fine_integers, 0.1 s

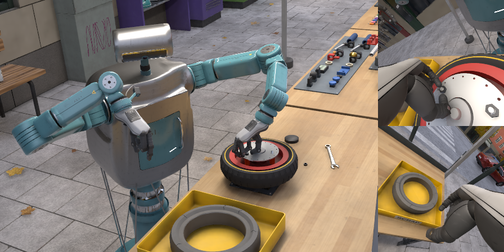R 448 -259 272, 0 0 -100, 100 -1 0, 32, tips 16 15 124, 15 79 126, 6 44 74. L 492 126 115, 0 1 -100, 24 97 1, 10, tips 15 -28 106, 18 -63 108, 7 -45 63. Base. Camera 1646 -961 1020, -72 53 -44, 62 78 -8
44775,-25883,27155,-22301,-22123,-33,3161,1573,1465,12448,1528,7892,12567,610,4360,7422,49183,12550,11510,3784,31163,112,1047,1521,-2839,10594,1773,-6296,10764,678,-4476,6308,0,0,0

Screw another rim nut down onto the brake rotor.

44753,-25886,27141,-22314,-22129,-29,3135,1582,1487,12401,1531,7888,12569,608,4358,7358,49014,12767,11410,-3598,31207,-18,947,1821,-3039,10595,1715,-6433,10815,680,-4450,6367,12,1,-1
